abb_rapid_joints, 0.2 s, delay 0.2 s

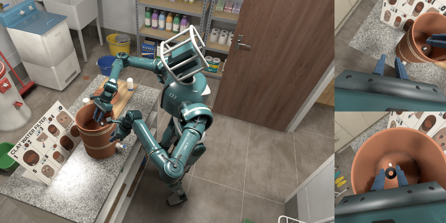R joints 87 38 -84 109 -116 68 45, 529 -68 1088, 51 28 -81, 50 -87 1, 30. L joints 94 51 -79 125 -108 80 55, 464 137 1151, 54 -20 -82, -35 -94 0, 26. Torso joints 470. Base. Camera 460 878 2116, -24 -64 -73, -95 30 5
T_ROB_R: MoveAbsJ [87.1,37.9,-84.2,109.1,-115.7,68.3,45.0], vmax, fine, tool0;
T_ROB_R: g_MoveTo 30.1;
T_ROB_L: MoveAbsJ [94.4,51.1,-78.8,125.2,-107.6,79.8,54.8], vmax, fine, tool0;
T_ROB_L: g_MoveTo 26.2;
Set_torso [469.6];
Set_base [0.0,0.0,0.0];

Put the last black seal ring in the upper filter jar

T_ROB_R: MoveAbsJ [84.8,37.4,-85.3,108.1,-118.3,66.5,45.2], vmax, fine, tool0;
T_ROB_R: g_MoveTo 19.7;
T_ROB_L: MoveAbsJ [94.4,51.1,-78.8,125.2,-107.7,79.8,54.8], vmax, fine, tool0;
